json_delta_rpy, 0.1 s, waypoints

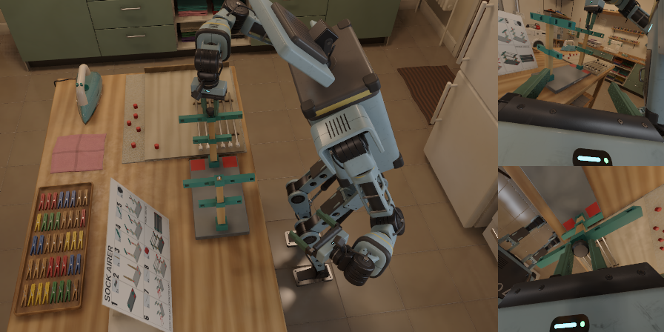R 472 -3 300, 0 0 -100, 95 -31 0, 29. L 214 422 186, 56 -83 -1, -83 -56 0, 110. Base. Camera 519 1189 1384, -10 -65 -76, -99 13 2

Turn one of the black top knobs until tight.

{"right": {"position": {"x": 0.8, "y": 0.4, "z": 0.9}, "rotation": {"roll": 0.4, "pitch": 0.4, "yaw": -52.2}, "grip": 0.00}, "left": {"position": {"x": 0.8, "y": 0.8, "z": 0.5}}, "base": {"forward": 0.3, "left": -0.3, "turn_left": 0.0}}
